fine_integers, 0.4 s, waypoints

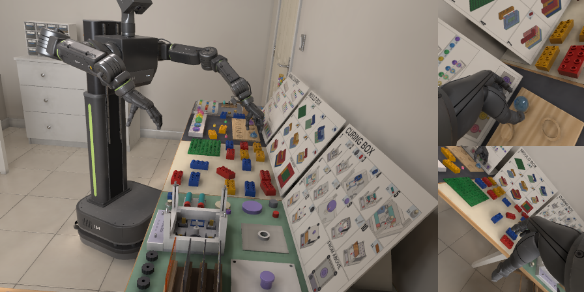R 519 -485 166, 0 0 -100, 87 49 0, 81, tips 13 -10 103, 18 89 104, 3 90 105, -11 90 102, -24 88 86. L 716 58 46, 0 0 -100, -100 -3 0, 31, tips 13 -9 105, 13 -69 105, 5 -37 62, -9 -34 55, -18 -33 50. Base. Camera 1171 -1316 515, -39 85 -36, 90 44 8
51950,-48479,16648,15786,27157,30,8060,1259,-1040,10328,1774,8901,10426,332,8963,10527,-1054,8993,10217,-2367,8786,8575,71589,5787,4639,22570,-21835,12,3059,1265,-938,10450,1254,-6850,10544,541,-3665,6189,-869,-3408,5494,-1814,-3259,4986,0,0,0

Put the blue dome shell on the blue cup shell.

51930,-48486,16644,15806,27150,34,8060,1252,-1034,10329,1776,8898,10428,330,8961,10528,-1056,8989,10218,-2368,8783,8577,71569,5874,2240,22638,-21819,31,3040,1274,-994,10449,1260,-6798,10545,542,-3665,6199,-887,-3408,5338,-1749,-3258,4897,-9,1,-3
